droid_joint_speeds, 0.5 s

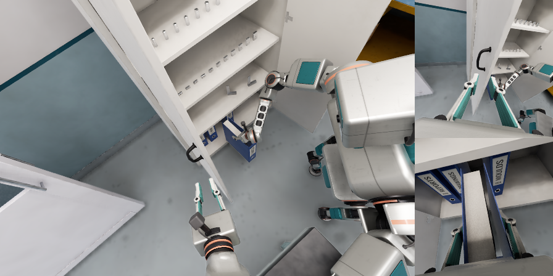R joints 108 36 -108 90 54 -95 -21, 704 -361 339, 41 -48 -78, -76 -65 0, 71. L joints 151 40 -52 70 -94 101 -59, 783 192 1093, 27 -82 -50, -95 -31 0, 30. Torso joints 9. Camera 660 323 1689, 18 -44 -88, -98 -2 -19

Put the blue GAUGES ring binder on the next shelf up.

[0.19, 0.12, 0.11, 0.46, 0.38, -0.50, 0.20, 0.57, 0.00, 0.00, 0.00, 0.00, 0.00, 0.00, 0.00, 0.79, 0.001]
